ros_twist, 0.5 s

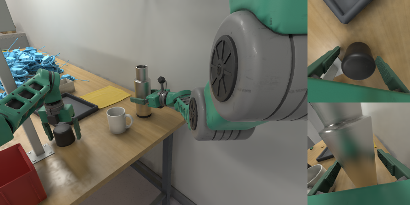R 592 -98 107, 69 69 -21, 71 -71 0, 104. L 421 226 22, 0 0 -100, -5 -100 0, 104. Camera -188 -101 504, 87 -6 -49, -8 -100 -2

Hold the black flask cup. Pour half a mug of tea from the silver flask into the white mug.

right_twist: {linear: {x: 0.000, y: 0.000, z: 0.000}, angular: {x: 0.00, y: 0.00, z: 0.00}}
right_gripper: {position: 0.064}
left_twist: {linear: {x: 0.000, y: 0.000, z: 0.001}, angular: {x: 0.02, y: 0.00, z: -0.02}}
left_gripper: {position: 0.064}
